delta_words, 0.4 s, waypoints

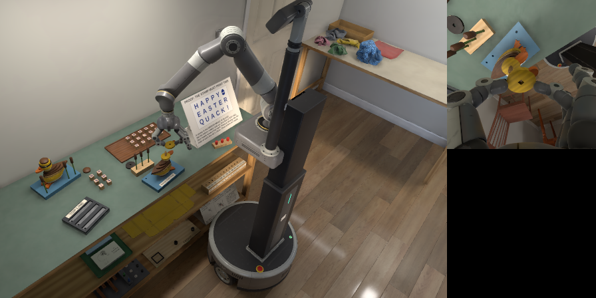R -175 1171 1311, 6 99 -11, 99 -4 16, 44, tips 0 -36 158, 30 94 176, 0 31 160, -30 95 176. Base. Camera 2202, 6 67 74, 100 -8 0

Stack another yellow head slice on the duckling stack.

R left 13 down 4 near 13 tipaway 0 close 15t500506497i500500500m500490496r500500500 B500500500
